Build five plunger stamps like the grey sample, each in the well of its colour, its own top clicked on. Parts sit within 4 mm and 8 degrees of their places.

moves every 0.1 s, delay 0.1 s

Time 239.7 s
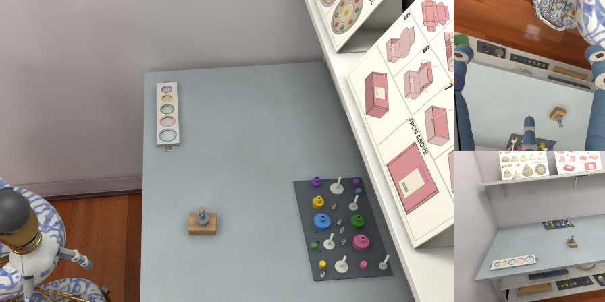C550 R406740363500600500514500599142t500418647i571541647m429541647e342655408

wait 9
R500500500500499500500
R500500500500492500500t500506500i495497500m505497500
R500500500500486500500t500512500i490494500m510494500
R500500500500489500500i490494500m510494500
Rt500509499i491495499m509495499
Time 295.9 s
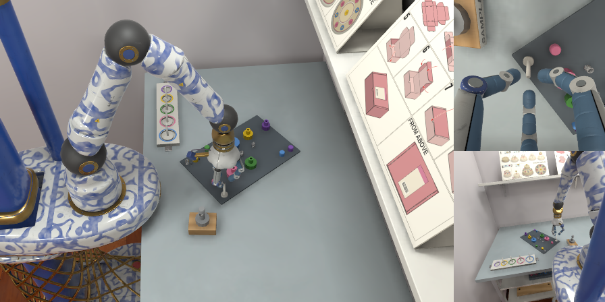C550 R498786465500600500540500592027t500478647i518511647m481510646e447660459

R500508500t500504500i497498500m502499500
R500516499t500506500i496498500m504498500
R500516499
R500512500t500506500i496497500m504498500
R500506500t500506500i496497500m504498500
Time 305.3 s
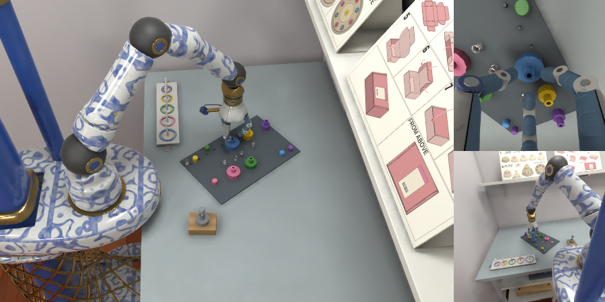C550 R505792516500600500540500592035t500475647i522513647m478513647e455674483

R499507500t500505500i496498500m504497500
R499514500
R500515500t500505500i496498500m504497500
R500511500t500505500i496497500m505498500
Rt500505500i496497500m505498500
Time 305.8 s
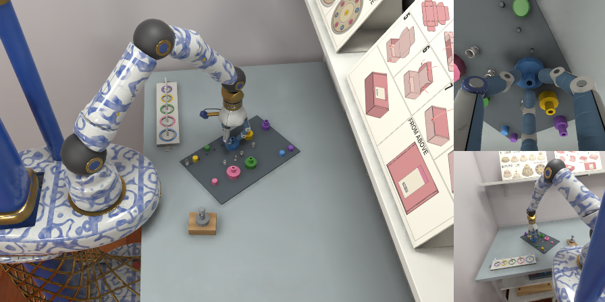C550 R504797516500600500540500592026t500480647i518511647m482510647e457676484

R500502500t500505500i496497500m505498500
Rt500505500i496498500m505497500
Rt500505500i495498500m505497500
Rt500505500i495498500m505497500
Rt500500499i495497500m500499500
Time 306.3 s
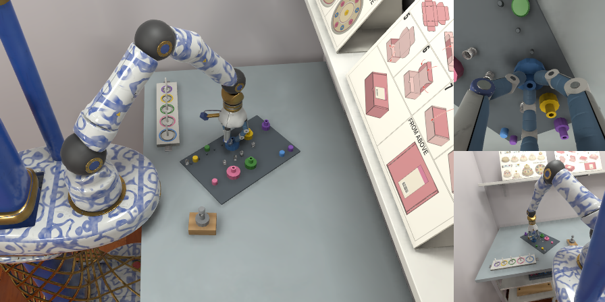C550 R505798516500600500540500592013t500487647i513508647m488508647e457677485

Rt500504497i495497497m506496496
Rt500509495i491494494m511493493
Rm512494493
Rm511494494
R499496500
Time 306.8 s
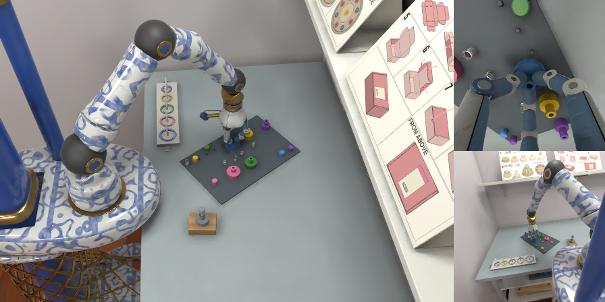C550 R505798516500600500540500592010t500487646i512506646m488507647e457677485

R498491501i491496495
R492484502
R483476503
R470472505
R458474507
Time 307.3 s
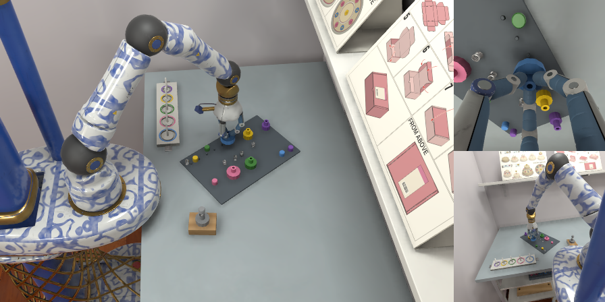C550 R499790517500600500540500592010t500488646i512507646m488507647e453673483

R452479508t500509496i489494494m512492493
R449483509t500510495i488493493m514491492
R447486510i487493493m514490491
R446489509
R448492509
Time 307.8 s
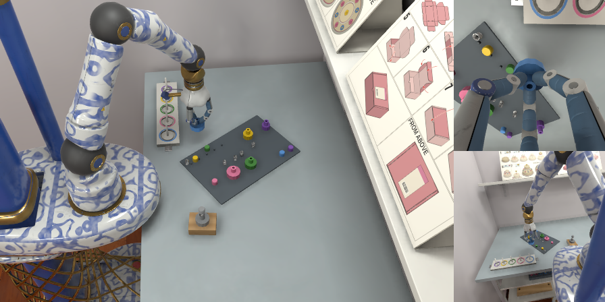C550 R473780521501600500540500592010t500488646i511506646m488507647e436661478

R450496509t500511495i488494493m515491491
R456503508
R466511506
R479514503t500509496i490495495m513492493
R491513501t500507497i492497496m510493494
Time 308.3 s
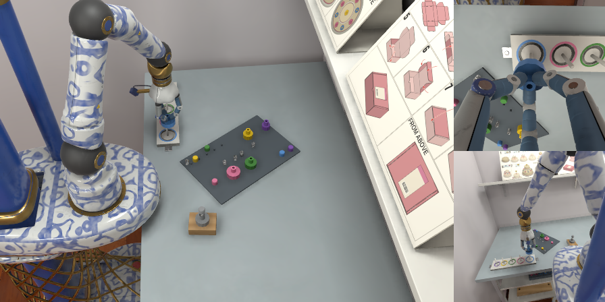C550 R450781525500600500540500592010t500488646i511506646m488507647e425658477

R497509500
Rm511493494
hold
hold
R501500500
R502501501
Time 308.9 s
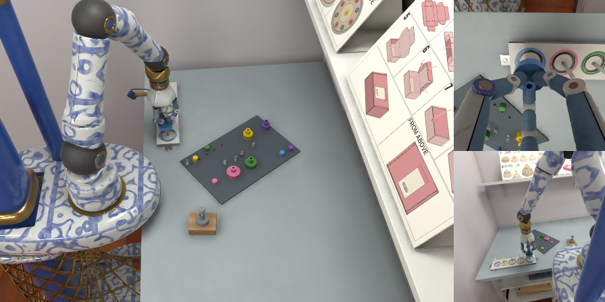C550 R449785525500600500540500591010t500488647i511507646m488507647e426659479

R502501501
R501501500
R501502499
R500504500
R500506500
